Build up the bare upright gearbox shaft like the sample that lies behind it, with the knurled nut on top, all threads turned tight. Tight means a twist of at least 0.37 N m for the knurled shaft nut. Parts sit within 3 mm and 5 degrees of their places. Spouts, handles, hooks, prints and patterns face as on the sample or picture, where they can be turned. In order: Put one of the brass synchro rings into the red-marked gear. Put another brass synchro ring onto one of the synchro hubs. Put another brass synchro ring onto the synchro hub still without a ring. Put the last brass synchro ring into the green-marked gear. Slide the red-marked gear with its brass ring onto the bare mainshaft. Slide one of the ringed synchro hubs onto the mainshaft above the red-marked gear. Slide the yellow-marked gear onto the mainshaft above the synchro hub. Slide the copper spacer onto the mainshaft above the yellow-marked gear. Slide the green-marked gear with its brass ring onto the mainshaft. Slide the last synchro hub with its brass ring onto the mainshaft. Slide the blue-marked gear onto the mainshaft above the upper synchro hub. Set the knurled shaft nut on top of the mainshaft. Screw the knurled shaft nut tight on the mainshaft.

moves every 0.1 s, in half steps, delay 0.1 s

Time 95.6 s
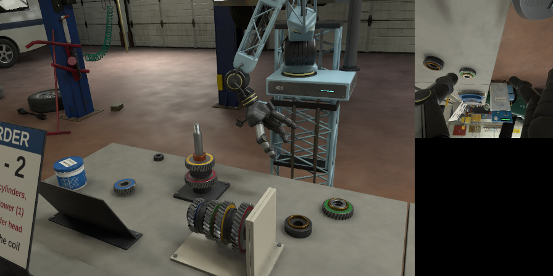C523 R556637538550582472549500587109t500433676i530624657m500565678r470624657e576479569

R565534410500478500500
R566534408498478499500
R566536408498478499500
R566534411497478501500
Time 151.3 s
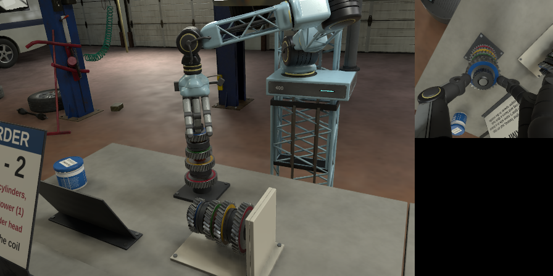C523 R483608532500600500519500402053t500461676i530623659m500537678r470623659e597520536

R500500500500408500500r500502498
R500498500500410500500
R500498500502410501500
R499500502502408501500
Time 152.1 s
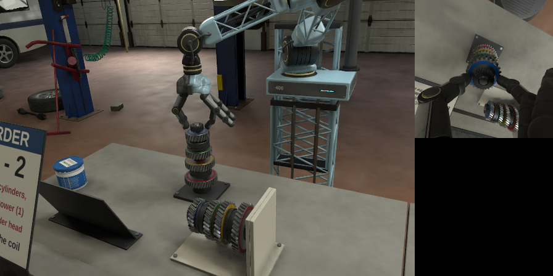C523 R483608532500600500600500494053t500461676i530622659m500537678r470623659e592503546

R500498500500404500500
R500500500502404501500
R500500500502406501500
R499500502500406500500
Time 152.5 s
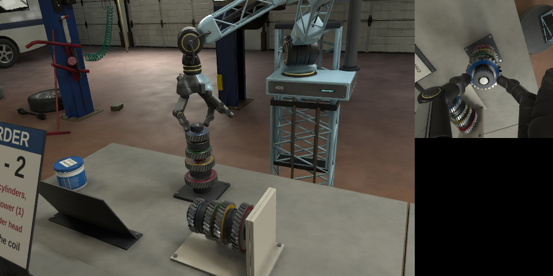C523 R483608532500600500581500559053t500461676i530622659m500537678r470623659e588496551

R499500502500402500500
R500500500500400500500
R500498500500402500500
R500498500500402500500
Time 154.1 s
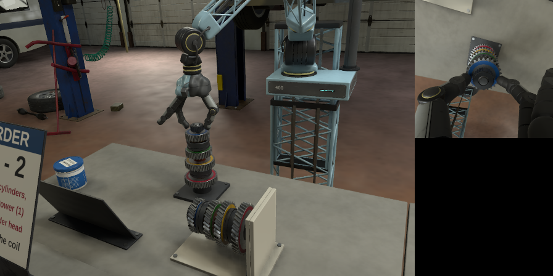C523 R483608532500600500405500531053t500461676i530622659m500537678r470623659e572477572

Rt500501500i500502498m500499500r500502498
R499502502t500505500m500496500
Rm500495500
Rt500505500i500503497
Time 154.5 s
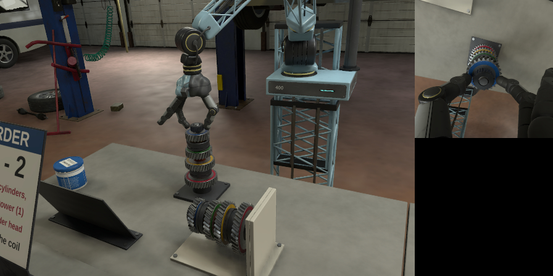C523 R483608532500600500405500531049t500463676i530621660m500535678r470622659e572477572

R500500500500502500500t500505500m500496500
R500500500500524500500t500501500m500496500
R500500500500552500500t500499500m500496500
R500500500500578500500t500505499i500503497m500495499r500502498
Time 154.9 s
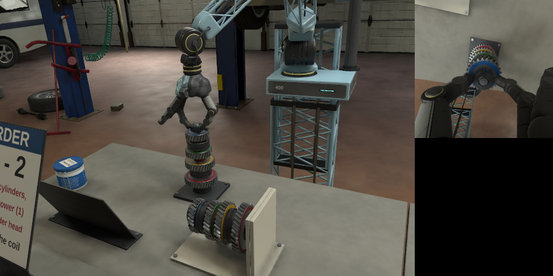C523 R483608533500600500409500542043t500466676i530621661m500531678r470622660e572478572

R501500498500592500500t500511497i500499500m500488496r500499501
R501500498500598500500t500516496i500496503m500480494r500495504
R500500500500598500500i500494505r500492506
R500498500500600500500i500495503m500479494r500491507
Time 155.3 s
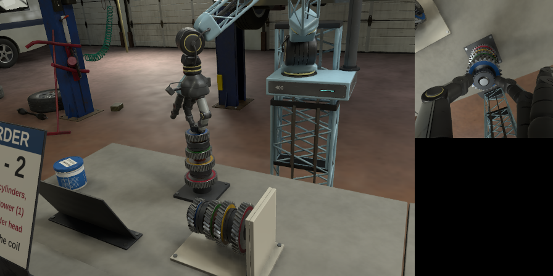C523 R483609532500600500453500588039t500468676i530614666m500530678r470618663e577482565

R500498500500600500500i500497502r500492506e534536459
R500498500499600502500t500514496i500497502r500492505
R500498500499598502500i500493504r500497502
R500498500500596500500i500494503r500497501
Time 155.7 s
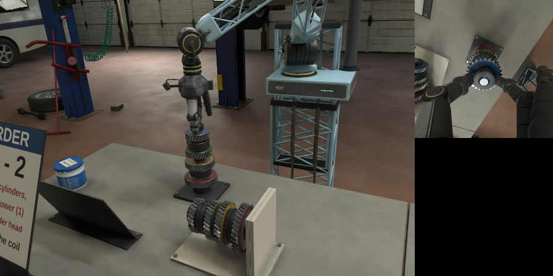C523 R483609532500600500522500598039t500468676i530610669m500530678r470607670e584489557

R500498500500594500500i500495503r500496502
R500498500500594500500i500495503r500495503
R500498500499596502500i500494503r500494503
R500498500499596502500i500497502
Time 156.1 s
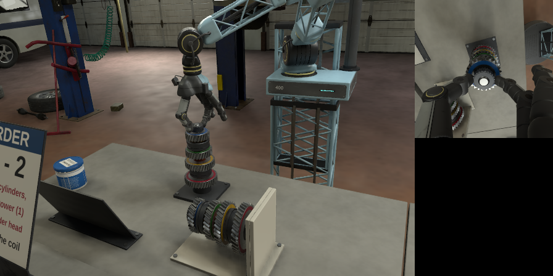C523 R483609532500600500578500563039t500468676i530602674m500530678r470603673e589497550

R502498501499596502500i500498501
R500498500498594499500i500498501r500496502
R500498500498592499500i500499500r500496502
R500496500500592500500
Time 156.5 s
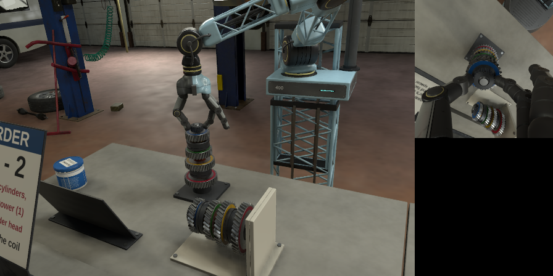C523 R482609533500600500600500500039t500468676i530598675m500530678r470598675e592505544

R503496499499592502500i500499500
R503498499499592502500e516546475
R503496499500592500500i500497501r500499500
R500498500500592500500
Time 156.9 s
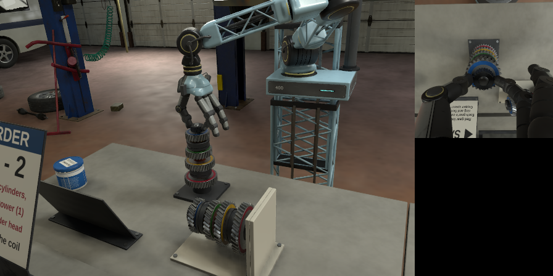C523 R483609533500600500579500439039t500467676i530597675m500529678r470596676e595514539

R500498500500590500500
R502496501500590500500
R502496501500592500500
R503496499500592500500
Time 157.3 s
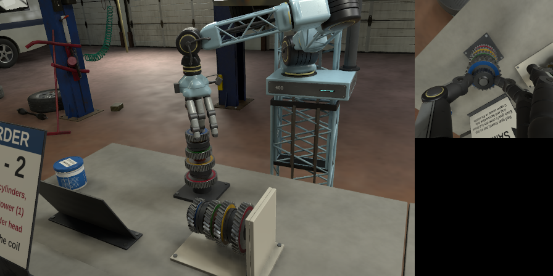C523 R482609532500600500526500404039t500467676i530595676m500529678r470595676e597522535

R503496499500590500500
R503498499500588500500
R503496499500588500500e505536487
R503496499500588500500
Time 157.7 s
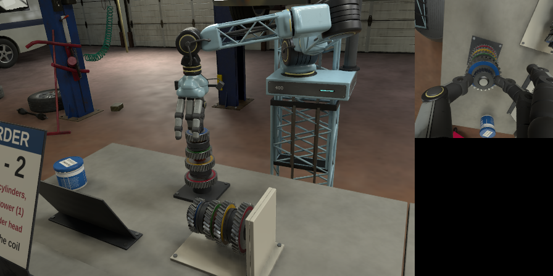C523 R482609533500600500463500407039t500467676i530595676m500529678r470595676e598529532

R503496499500588500500
R503496499500588500500
R503496499500586500500
R503496499500580500500
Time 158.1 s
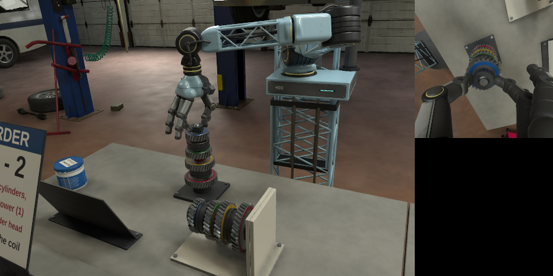C523 R482609533500600500416500446039t500467676i530595676m500530678r470595676e598536530

R503496499498570499500t500511497m500485495e501524494
R503498499498542499500t500504499m500495499
R503498499500516500500t500499500m500499500
Rm500499500
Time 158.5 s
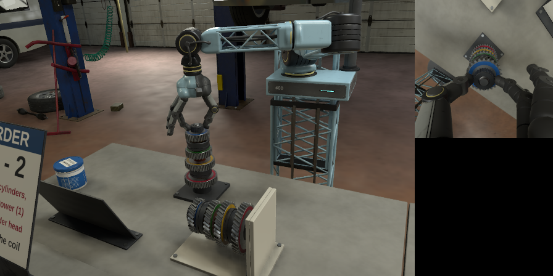C523 R482609533500600500401500484041t500467676i530595676m500531678r470595676e598541529

R501498498500494500500t500498500m500499500
R501500498500472500500m500500499
R500500500500446500500t500496500m500502499
R501500503501426498500t500494500i500510495m500506499r500510495
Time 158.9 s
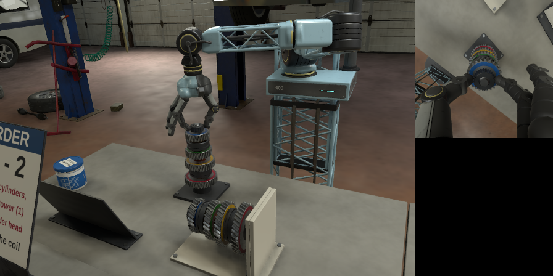C523 R483609532500600500404500472044t500465676i530595676m500533678r470595676e598540529

R499500502501414498500t500495500i500517491r500517491
R500500500500410500500t500497500i500517490m500503500r500517490
R500498500500410500500i500516489r500516489e500472509
R500498500500410500500i500513490r500514490
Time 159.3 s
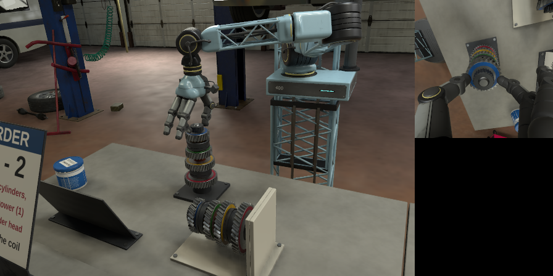C523 R483609532500600500437500423054t500461676i530612667m500538678r470611667e598534531

R499500502502410501500i500510492m500499500r500510492
R499500502502410501500i500506495r500506495
R500498500500410500500
R500500500500410500500e495468513
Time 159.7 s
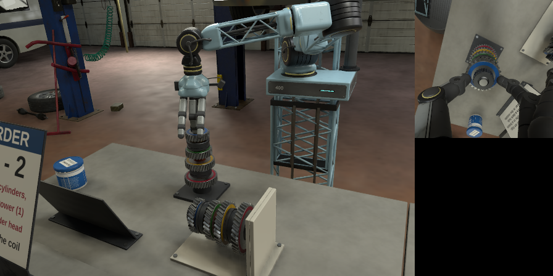C523 R483609532500600500496500400054t500461676i530623658m500537678r470624658e598528533

R499500502500410500500
R500500500502410501500
R500498500502410501500
R500498500500410500500
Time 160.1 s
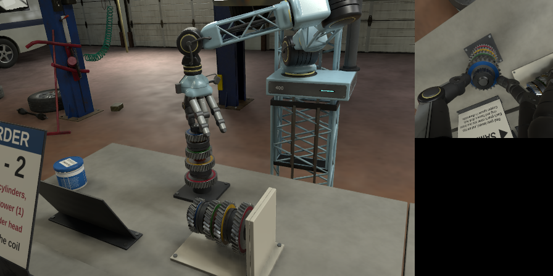C523 R483609532500600500557500418054t500460676i530624657m500537678r470625657e597520536

R499500502501412498500
R499498502500412500500e490466518
R500500500500408500500
R500500500502406501500
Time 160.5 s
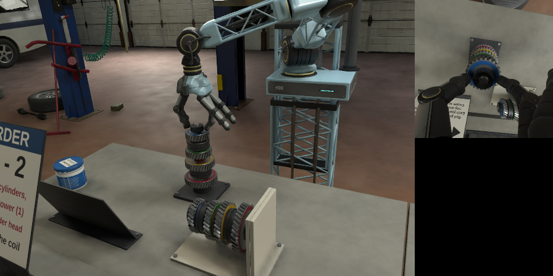C523 R483609532500600500595500468054t500460676i530624657m500537678r470625657e595512540

R500500500502406501500
R499500502500408500500
R500498500500408500500
R500498500500408500500
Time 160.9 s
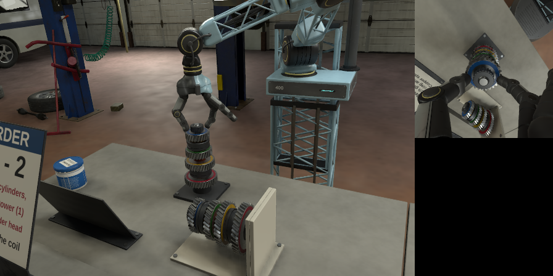C523 R483609532500600500594500533054t500460676i530624657m500537678r470625657e592504545

R500498500500406500500
R499500502500404500500
R499500502502404501500
R499500502502404501500
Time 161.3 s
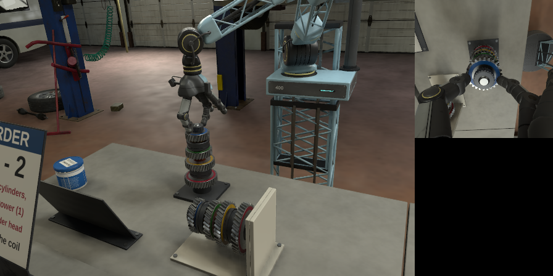C523 R483609533500600500552500585054t500460676i530624657m500537678r470625657e588495552

R501500498501402498500
R500500500501402498500e476468532
R499498502500404500500
R500498500500404500500
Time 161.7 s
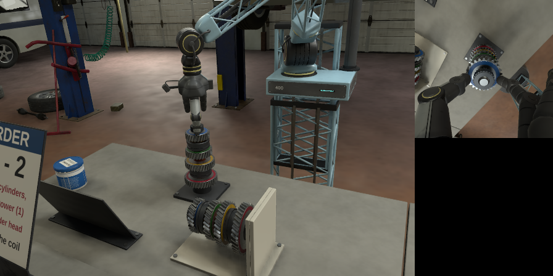C523 R483609533500600500486500599054t500460676i530624657m500537678r470625657e582488559

R502500501500402500500
R499500502500398500500
R500500500500398500500
R500498500500398500500
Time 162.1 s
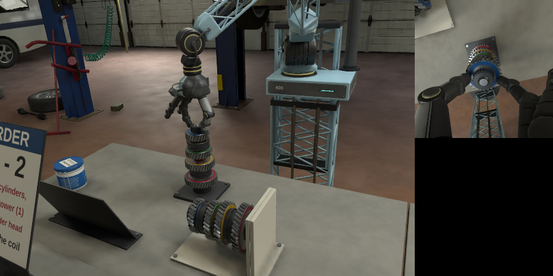C523 R483609533500600500424500565054t500460676i530624657m500537678r470625657e577481566

R500500500500406500500
R499500502501420498500
R499500502501444498500
R500500500500472500500
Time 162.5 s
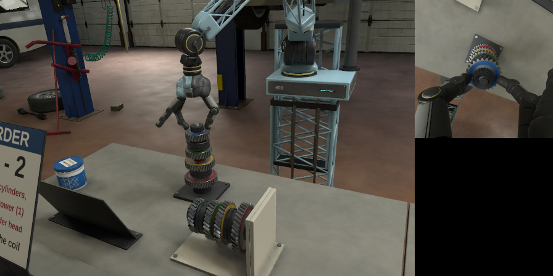C523 R483609533500600500400500509054t500460676i530624657m500537678r470625657e571477573

hold
hold
hold
Rt500504500m500497500
Rt500505500m500495500
